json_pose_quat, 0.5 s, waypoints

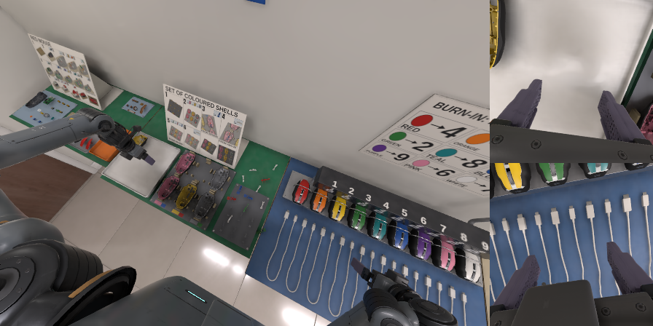R 296 -403 147, 34 0 -94, 0 -100 0, 94. L 320 616 73, 1 0 -100, -1 -100 0, 77. Base. Head 25 66. Camera 214 25 794, 37 17 -91, 42 -91 0
{"right": {"position": [0.296, -0.403, 0.147], "rotation": [0.002, -0.985, -0.002, -0.174], "gripper": 0.094}, "left": {"position": [0.320, 0.616, 0.073], "rotation": [0.001, 1.000, -0.004, 0.005], "gripper": 0.077}, "base": [0.000, 0.000, 0.000], "head": [0.436, 1.150]}

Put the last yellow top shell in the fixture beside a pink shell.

{"left": {"position": [0.384, 0.753, 0.063], "rotation": [-0.002, 1.000, -0.004, -0.001]}, "head": [0.434, 1.151]}
